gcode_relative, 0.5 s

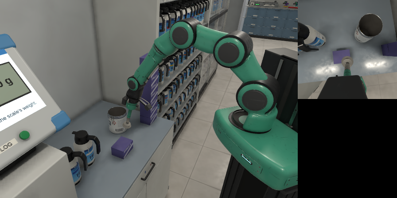R 388 -429 159, 15 -20 -97, -73 -68 2, 40. Camera 563 440 816, -28 -82 -49, -95 31 1

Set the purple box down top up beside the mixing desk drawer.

M2
